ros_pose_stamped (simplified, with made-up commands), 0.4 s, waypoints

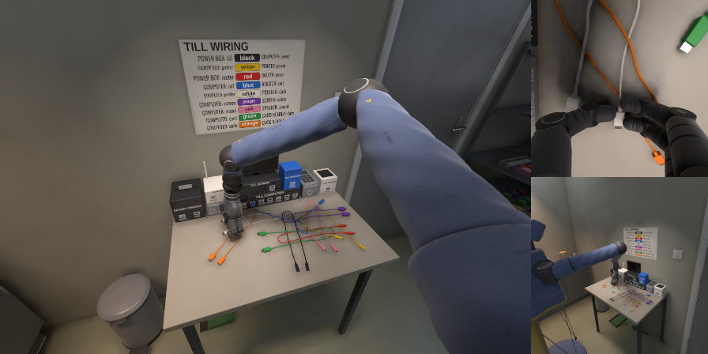R 814 -77 807, -4 12 -99, -97 -23 1, 6, tips 0 -16 158, 15 9 159, -15 16 160. Base. Head -17 32. Camera 144 -31 1500, 81 -25 -54, -29 -96 0
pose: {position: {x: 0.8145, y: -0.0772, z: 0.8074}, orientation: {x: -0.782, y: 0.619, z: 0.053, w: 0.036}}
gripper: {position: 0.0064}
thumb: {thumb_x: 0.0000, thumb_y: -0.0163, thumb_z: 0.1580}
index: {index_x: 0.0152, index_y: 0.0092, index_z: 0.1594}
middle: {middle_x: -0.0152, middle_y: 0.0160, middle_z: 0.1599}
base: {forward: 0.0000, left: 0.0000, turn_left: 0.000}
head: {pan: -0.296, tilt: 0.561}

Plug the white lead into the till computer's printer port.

pose: {position: {x: 0.8147, y: -0.0773, z: 0.8115}, orientation: {x: -0.782, y: 0.619, z: 0.053, w: 0.035}}
gripper: {position: 0.0000}
thumb: {thumb_x: 0.0000, thumb_y: -0.0107, thumb_z: 0.1551}
index: {index_x: 0.0152, index_y: 0.0052, index_z: 0.1574}
middle: {middle_x: -0.0152, middle_y: 0.0105, middle_z: 0.1579}
base: {forward: 0.0000, left: -0.0001, turn_left: 0.000}
